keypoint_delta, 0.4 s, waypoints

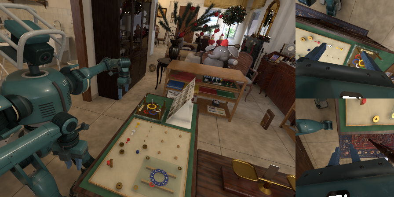R -242 539 404, 0 100 0, 99 0 -11, 30. L -123 472 929, -1 100 0, 22 0 98, 110. Base. Camera 714, 4 47 88, 100 -9 0

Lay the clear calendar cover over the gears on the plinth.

R532509497456500505542499493 L520513473472500478527500519 B500500500
